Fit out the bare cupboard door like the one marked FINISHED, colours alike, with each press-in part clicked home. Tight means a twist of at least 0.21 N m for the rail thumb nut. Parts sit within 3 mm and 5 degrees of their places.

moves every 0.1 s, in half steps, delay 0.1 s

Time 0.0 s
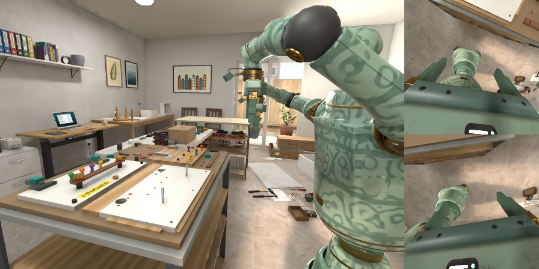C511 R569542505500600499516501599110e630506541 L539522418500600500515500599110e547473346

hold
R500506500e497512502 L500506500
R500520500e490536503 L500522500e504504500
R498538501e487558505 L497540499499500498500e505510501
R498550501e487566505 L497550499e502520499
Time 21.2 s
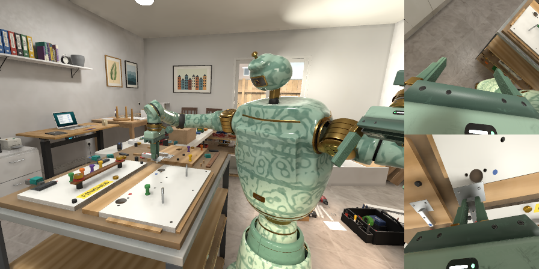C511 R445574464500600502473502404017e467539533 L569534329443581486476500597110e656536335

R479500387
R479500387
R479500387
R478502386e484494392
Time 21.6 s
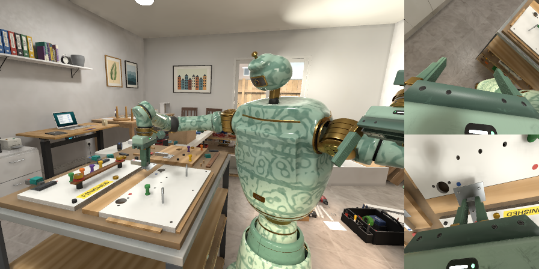C511 R441575440500600502473502404017e458541510 L569534329443581486476500597110e656536335

R479502387
R477500388498500504500
R477500388
R476500387
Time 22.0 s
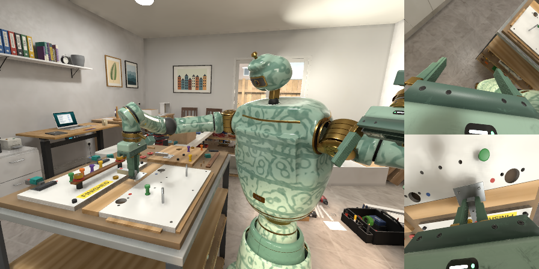C511 R437575416500600502473502404017e457539485 L569534329443581486476500597110e656536335

R477504391
R481514411
R487520438
R490514471
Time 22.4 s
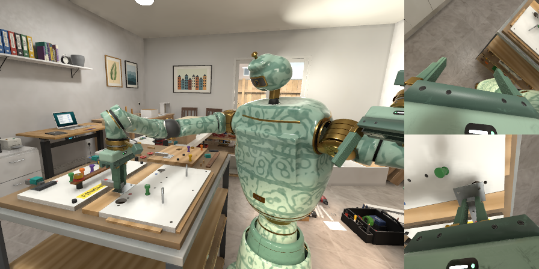C511 R434578395501600502473502404017e463538460 L569534329443581486476500597110e656536335

R494506494
hold
hold
hold
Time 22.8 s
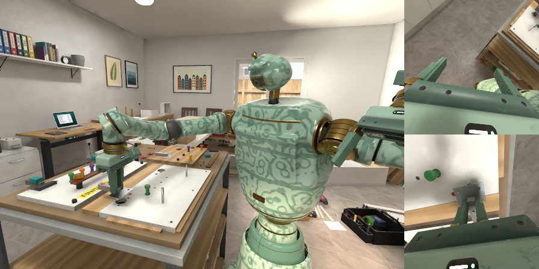C511 R433579393500600501473501404017e466539456 L569534329443581486476500597110e656536335

hold
R502510499498500497500
R503522498494500494500
R502524499494500494500
R500514500
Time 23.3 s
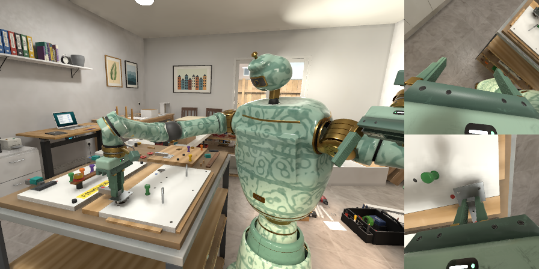C511 R434583392503600499473500404017e466540456 L569534329443581486476500597110e656536335

R501510502
R503508501
R500506500
hold
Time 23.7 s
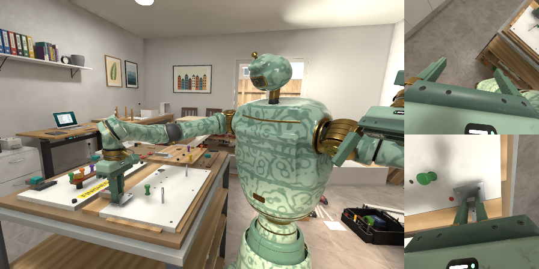C511 R434585393503600498473499404017e466542457 L569534329443581486476500597110e656536335

R500498500
hold
R500500500
R500510500
R500520500
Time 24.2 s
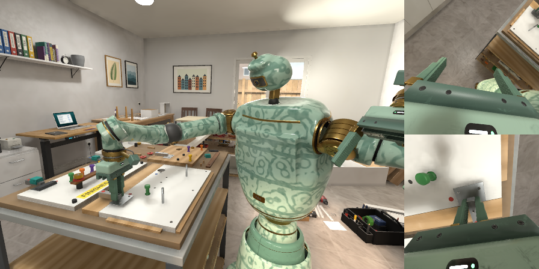C511 R434585393503600499473499404017e466542456 L569534329443581486476500597110e656536335

R500526500
R500532500
R500534500
hold
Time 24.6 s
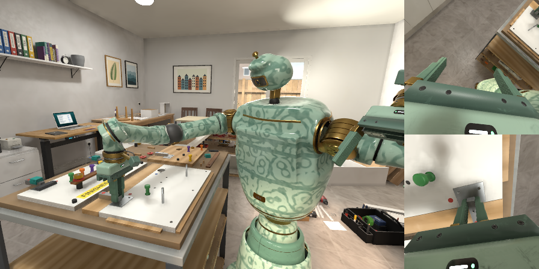C511 R434587393503600498473499404017e466543456 L570534329443581486476500597110e656536335

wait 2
R500514500
R500498500
R500496500
R500494500
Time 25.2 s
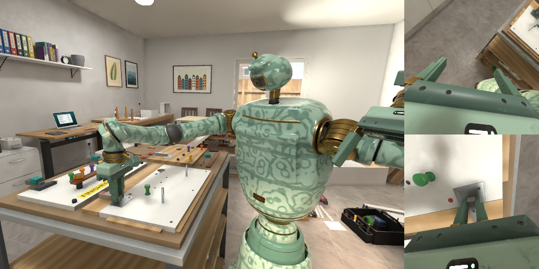C511 R434587393503600498473499404017e466543457 L569534329443581486476500597110e656537335

hold
hold
R500494500500500500510
hold
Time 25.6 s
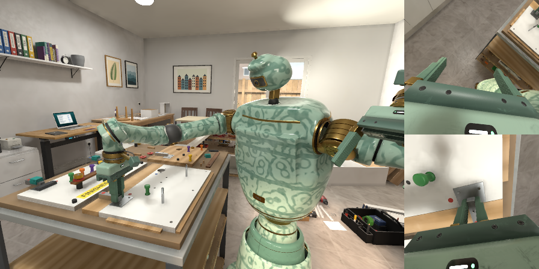C511 R434587393503600498473499404019e466543457 L569534329443581486476500597110e656536335

hold
hold
R501496502
R501472502
R498446508
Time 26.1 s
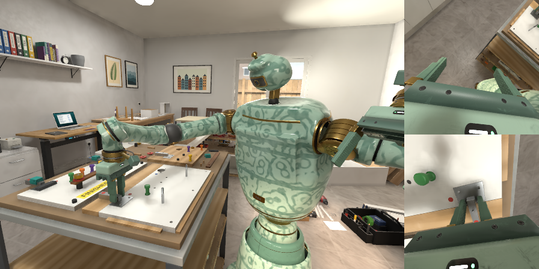C511 R434586392503600498473499404027e466543457 L569534329443581486476500597110e656536335

R489432529501502502500
R479436556502504503500
R469456582501506506500
R465478599501504506500
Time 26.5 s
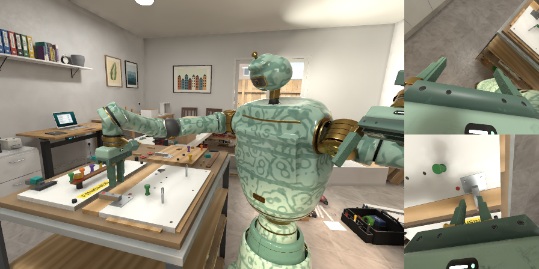C511 R431574398501600499472499404027e463537461 L569534329443581486476500597110e656536335

R461494605502504503500
R461498605502504503503
R461498605502506503500
R461496605503504505500
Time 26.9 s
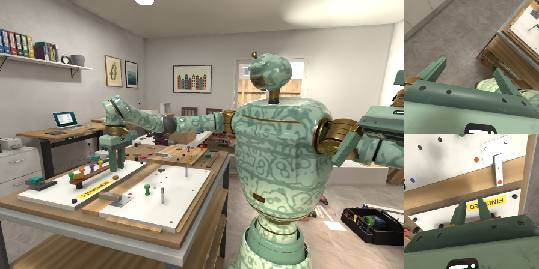C511 R423570419497600499469498405030e457537480 L569534329443581486476500597110e656537335

R461496605503504505500
R461496605502504503500
R461496605502504503500
R461498605503506505504
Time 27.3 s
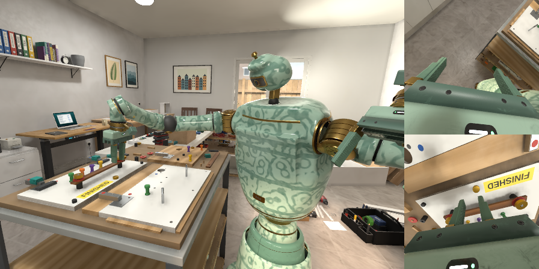C511 R414570440493600501466498406030e456538497 L569534329443581486476500597110e656537335

R462496603503506505500
R461496605503504505503e512508553
R461496605503504505500e514512548
R461496605503504505500e512506544
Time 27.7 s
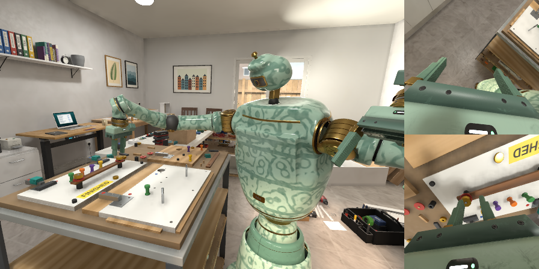C511 R405569462489599502462498407035e458539510 L569534329443581486476500597110e656536335

R462496603503504505500
R462496603503506505500
R461496605503506505500
R461496605503504505500
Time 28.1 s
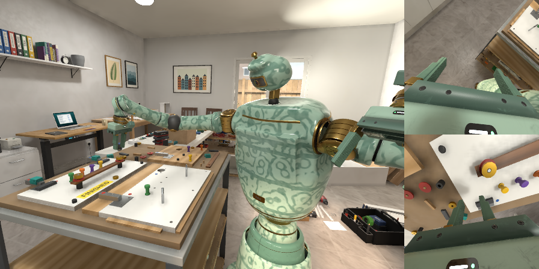C511 R396569484486599504459498409035e461540519 L569534329443581486476500597110e656537335

R461496605503504505500
R462496603503504505500
R461504605503506505500
R463514600503506505500
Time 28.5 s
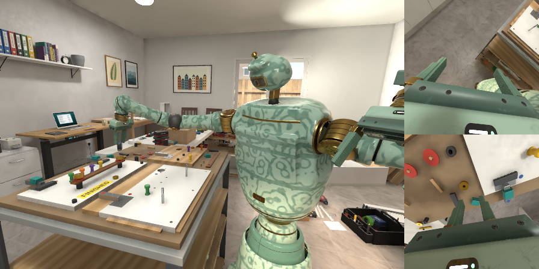C511 R388568506483598506457498410035e462539523 L569534329443581486476500597110e656537335

R466538589504504507500
R469556575504504507500
R481562550503504505500
R489556525503502505500
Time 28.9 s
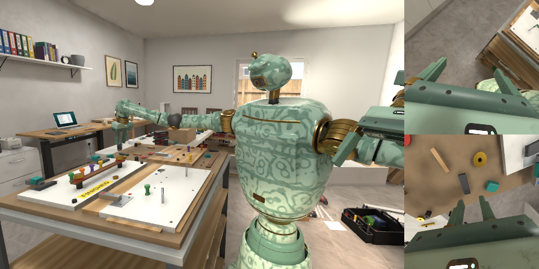C511 R380576525480597509454498411035e462538523 L569534329443581486476500597110e656537335

R495536507
hold
hold
R502498499
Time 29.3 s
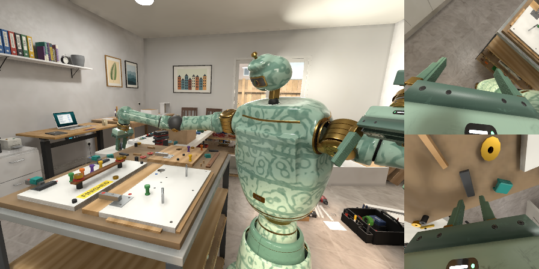C511 R379584528478597510453498412035e463541524 L569534329443581486476500597110e656537335

hold
hold
R500512500
R500524500
